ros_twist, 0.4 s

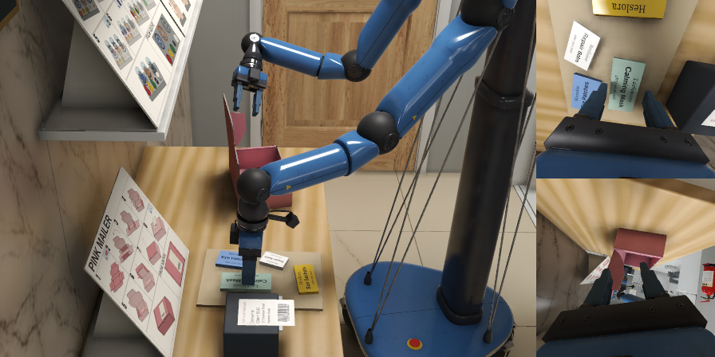R 569 -196 144, 20 80 -57, -93 -3 -37, 50. L 643 425 54, 5 -1 -100, 19 98 0, 63. Base. Camera 795 1629 1061, -13 -83 -53, -99 15 1

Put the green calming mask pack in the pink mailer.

right_twist: {linear: {x: -0.006, y: 0.001, z: 0.000}, angular: {x: 0.00, y: 0.00, z: 0.00}}
right_gripper: {position: 0.050}
left_twist: {linear: {x: 0.001, y: -0.001, z: 0.000}, angular: {x: 0.00, y: 0.00, z: 0.00}}
left_gripper: {position: 0.063}
cmd_vel: {linear: {x: 0.000, y: 0.000}, angular: {z: 0.000}}
